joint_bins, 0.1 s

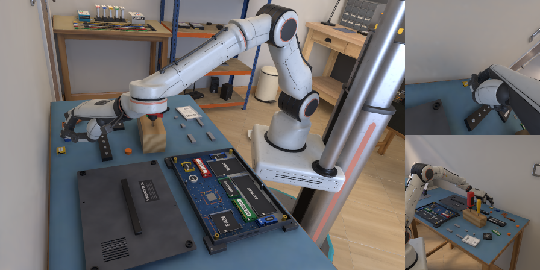R joints -41 34 84 -77 60 81, 708 360 836, 23 -8 -97, 91 -34 24, 15, tips 53 114 130, 30 152 176, 6 149 178, -13 47 96, -28 48 88. Torso joints 356. Base. Camera 361 1015 1345, 3 -85 -52, -99 -11 13

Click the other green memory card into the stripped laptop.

127 131 124 128 129 128 28 127 128 128 128 128 128 128 128 128 128 128 128 128 128 128 128 128 128 128
